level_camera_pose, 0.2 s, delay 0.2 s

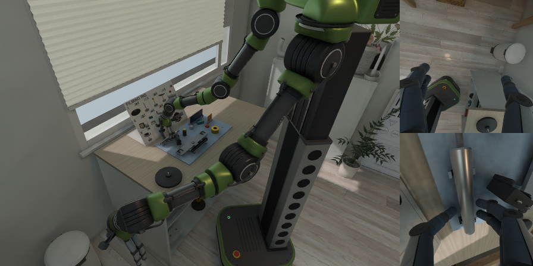R -203 970 1219, 7 95 -32, 77 -25 -58, 35, tips 0 -26 145, 12 25 147, -12 25 147. L -243 782 406, -9 99 -4, -84 -6 54, 126, tips 0 75 145, 12 -74 147, -12 -74 147. Base. Camera 1803, 1 60 80, 100 -1 0
R449742555507595468577475442035t500500500i500500500m500500500 L439696352491599496416494554126t500500500i500500500m500500500 B500500500

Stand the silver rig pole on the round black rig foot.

R449742555507595469577475442021t500508500i500492500m500492500 L439696351
